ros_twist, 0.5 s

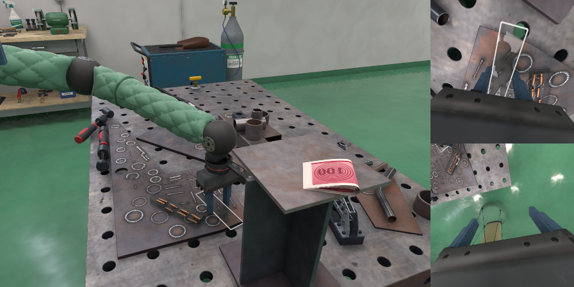R 555 -323 496, 0 0 -100, 0 -100 0, 110. L 895 -64 28, 0 0 -100, -97 -25 0, 44. Camera 675 -659 564, 29 83 -48, 94 -34 0

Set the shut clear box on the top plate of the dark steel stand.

right_twist: {linear: {x: 0.000, y: 0.000, z: 0.000}, angular: {x: 0.00, y: 0.00, z: 0.00}}
right_gripper: {position: 0.110}
left_twist: {linear: {x: -0.100, y: 0.023, z: 0.109}, angular: {x: -0.01, y: -0.01, z: 0.41}}
left_gripper: {position: 0.033}
